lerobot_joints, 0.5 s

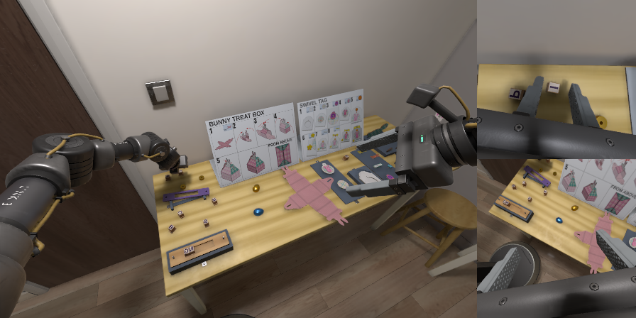R joints -21 127 38 143 -32 9 -68, 407 -214 445, 36 50 -79, 90 -42 15, 110. L joints 77 28 -111 63 -38 -24 -44, 725 333 62, 54 14 -83, 24 -97 0, 38. Torso joints 824. Base. Camera 131 6 723, 71 5 -70, 7 -100 0
{"right_j1.pos": -20.8, "right_j2.pos": 127.2, "right_j3.pos": 38.2, "right_j4.pos": 143.0, "right_j5.pos": -32.0, "right_j6.pos": 9.4, "right_j7.pos": -67.9, "right_grip.pos": 100, "left_j1.pos": 76.8, "left_j2.pos": 28.4, "left_j3.pos": -110.8, "left_j4.pos": 62.5, "left_j5.pos": -38.0, "left_j6.pos": -24.2, "left_j7.pos": -43.8, "left_grip.pos": 35, "t1.pos": 824.3, "forward.pos": 0.0, "left.pos": 0.0, "turn_left.pos": 0.0}

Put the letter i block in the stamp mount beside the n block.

{"right_j1.pos": -20.8, "right_j2.pos": 127.2, "right_j3.pos": 38.2, "right_j4.pos": 143.0, "right_j5.pos": -32.0, "right_j6.pos": 9.4, "right_j7.pos": -67.9, "right_grip.pos": 100, "left_j1.pos": 73.8, "left_j2.pos": 25.6, "left_j3.pos": -111.4, "left_j4.pos": 55.3, "left_j5.pos": -34.5, "left_j6.pos": -21.4, "left_j7.pos": -46.4, "left_grip.pos": 35, "t1.pos": 824.3, "forward.pos": 0.2, "left.pos": 0.0, "turn_left.pos": 0.0}
